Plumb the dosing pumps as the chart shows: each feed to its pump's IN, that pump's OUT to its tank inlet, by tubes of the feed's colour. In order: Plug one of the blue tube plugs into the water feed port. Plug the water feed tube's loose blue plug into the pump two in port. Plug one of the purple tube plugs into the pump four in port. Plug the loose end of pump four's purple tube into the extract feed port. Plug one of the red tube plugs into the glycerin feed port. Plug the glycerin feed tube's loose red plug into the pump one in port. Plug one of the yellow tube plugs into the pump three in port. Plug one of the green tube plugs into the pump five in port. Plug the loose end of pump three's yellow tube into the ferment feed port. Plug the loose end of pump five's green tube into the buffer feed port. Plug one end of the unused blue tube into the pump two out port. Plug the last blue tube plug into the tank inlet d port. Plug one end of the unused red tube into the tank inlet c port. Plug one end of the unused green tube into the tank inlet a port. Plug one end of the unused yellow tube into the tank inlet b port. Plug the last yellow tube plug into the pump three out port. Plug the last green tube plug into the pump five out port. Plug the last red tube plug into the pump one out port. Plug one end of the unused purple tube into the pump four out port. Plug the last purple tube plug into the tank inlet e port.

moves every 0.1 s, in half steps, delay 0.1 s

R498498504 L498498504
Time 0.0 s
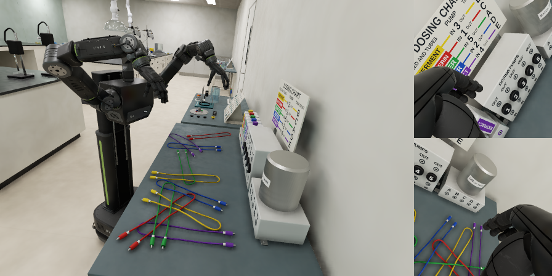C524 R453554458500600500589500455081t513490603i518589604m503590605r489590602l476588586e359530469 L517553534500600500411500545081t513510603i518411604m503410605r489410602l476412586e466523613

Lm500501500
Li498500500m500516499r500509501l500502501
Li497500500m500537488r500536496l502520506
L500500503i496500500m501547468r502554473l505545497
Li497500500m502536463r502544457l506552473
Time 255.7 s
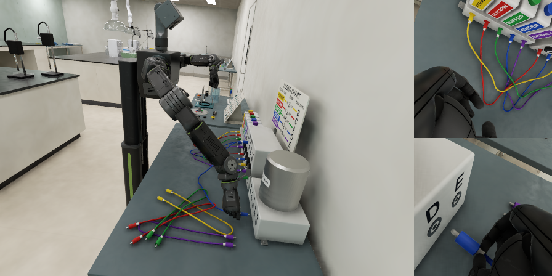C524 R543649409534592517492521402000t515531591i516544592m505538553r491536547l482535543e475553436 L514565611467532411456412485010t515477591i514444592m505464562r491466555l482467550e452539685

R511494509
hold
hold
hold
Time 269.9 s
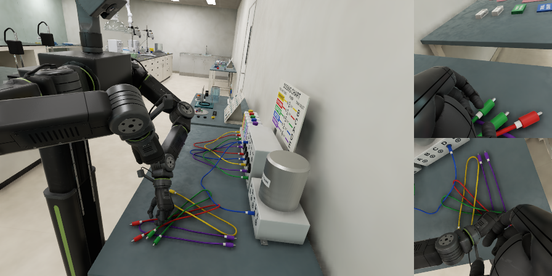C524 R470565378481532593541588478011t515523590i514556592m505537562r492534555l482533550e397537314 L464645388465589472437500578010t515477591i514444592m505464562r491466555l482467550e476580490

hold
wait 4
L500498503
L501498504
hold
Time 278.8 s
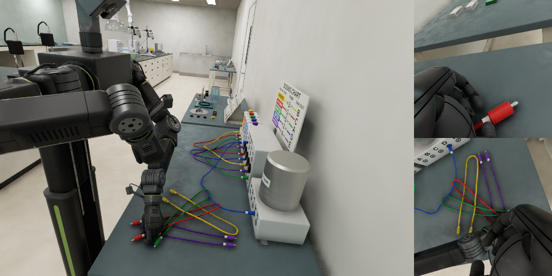C524 R470565378481532593541588478011t515523590i514556592m505537562r492534555l482533550e397537314 L458656381473595483450501586010t514477590i515445592m505463563r492466556l482467550e462594481

Li500506500
Li501506500
Li501506500
Lt501499500i501506499
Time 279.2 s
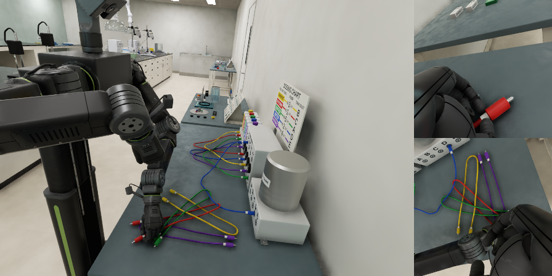C524 R470565378481532593541588478011t515523590i514556592m505537562r492534555l482533550e397537314 L458656381473595483450501586002t514472591i515451592m505463563r492467555l482467550e461595482

Lt500501500i500502499
Lt501494497i501506496m500500499r500500499l500500499
Lt501489495i502510494m500500497r500500498l500500498
Lt502486493i503512492r500500497l501500498
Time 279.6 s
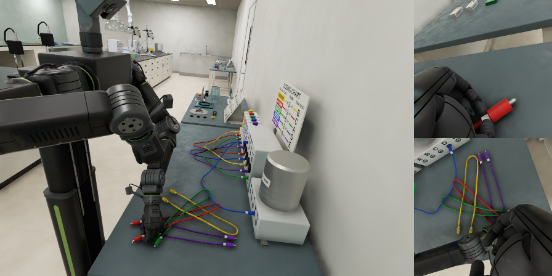C524 R470565378481532593541588478011t515523590i514556592m505537562r492534555l482533550e397537314 L458656381473595483450501586001t514473591i516455592m505463562r492467555l482467550e461595482

Li502511493m500500497l501500498
Lm500500497r500500497l501499498e490506500
Ll500500498
L498506504i502511493m500500497r500500498l500500498e484512502
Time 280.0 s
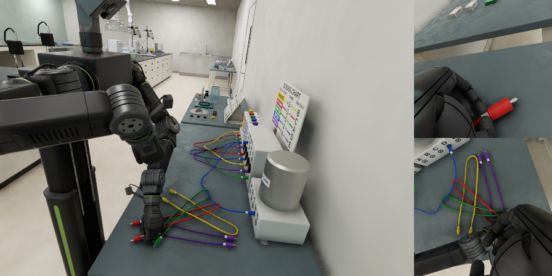C524 R470565378481532593541588478011t515523590i514556592m505537562r492534555l482533550e397537314 L458656381473595483450501587000t515470590i516457591m505463559r492467552l483467547e460595481

Lr500499498l500500498e484514502
Lm500500497r500499498
L500498503e490510503
L500490503m500500498r500499499l500499499
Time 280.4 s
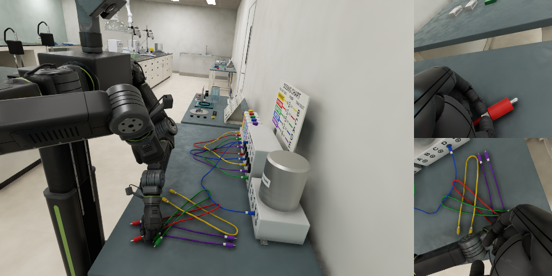C524 R470565378481532593541588478011t515523590i514556592m505537562r492534555l482533550e397537314 L458657381473595484450501587000t515470590i516457591m506463555r492467549l482467544e458597482

L500478503m500499498
L498466504t501492496i502508495r500499499
L500446503t500495498i501505497r500499499l500499499
L498424501e532474507
